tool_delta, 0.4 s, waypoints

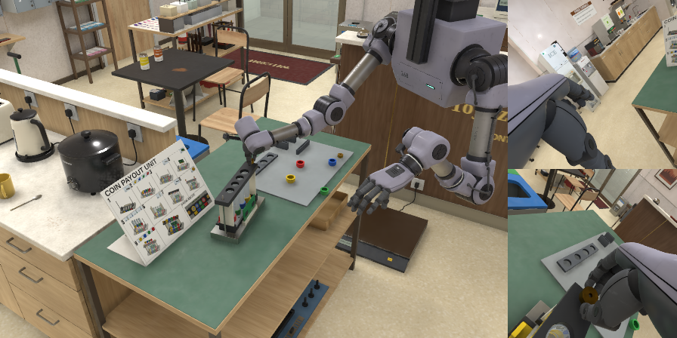R -36 911 1505, -2 100 3, 23 -2 97, 20, tips 14 29 123, 22 64 125, 5 63 125, -12 43 55, -28 40 51. L 294 749 987, -32 94 -11, 85 33 41, 96, tips 15 12 123, 26 -105 124, 5 -106 125, -16 -106 122, -40 -102 103. Base. Camera 1116, -1 53 84, 100 3 0

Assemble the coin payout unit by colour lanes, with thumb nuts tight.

R501501501502497485502t500499500i500501500m500501500r500500500l500500500 L500500500 B500500500
